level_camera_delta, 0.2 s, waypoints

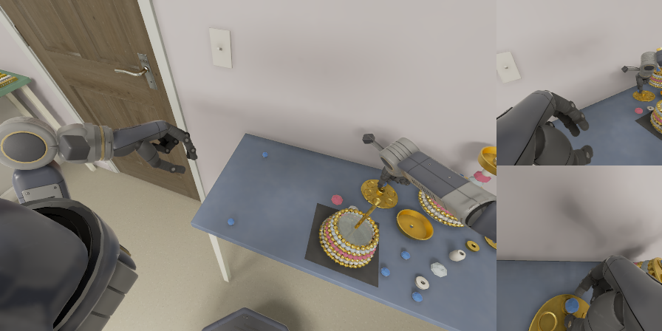R 465 604 437, 0 100 0, 87 0 49, 16, tips 15 25 124, 15 67 125, 7 44 66, -10 42 58, -22 41 53. L -133 346 305, 57 82 -4, -49 30 -82, 19, tips 15 -30 124, 24 -64 125, 6 -64 125, -10 -40 66, -21 -40 59. Base. Camera 628, 0 76 65, 100 0 0

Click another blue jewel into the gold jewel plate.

R500500500500500500501t500499500i500501500m499499507r500499504l501499503 L500500500500500500501i500500500r500500500l499500499 B500500500
